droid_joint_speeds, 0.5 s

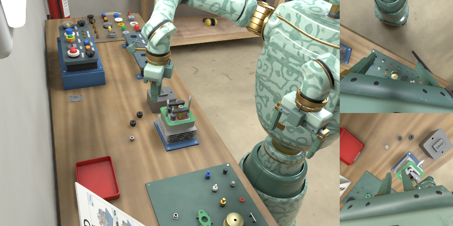R joints 119 38 -109 89 -106 103 66, 532 -220 194, 0 -1 -100, -77 -63 1, 27. L joints 131 39 -110 132 137 -89 112, 340 138 198, 0 -1 -100, 0 100 -1, 110. Torso joints 318. Base. Camera 957 371 740, -48 -59 -65, -80 59 6

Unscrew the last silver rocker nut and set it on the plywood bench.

[-0.15, 0.09, 0.14, 0.60, -0.16, -0.08, 1.41, 0.75, 0.00, 0.00, 0.00, 0.00, 0.00, 0.00, 0.00, 0.00, 0.000, 0.000, 0.000, 0.000]
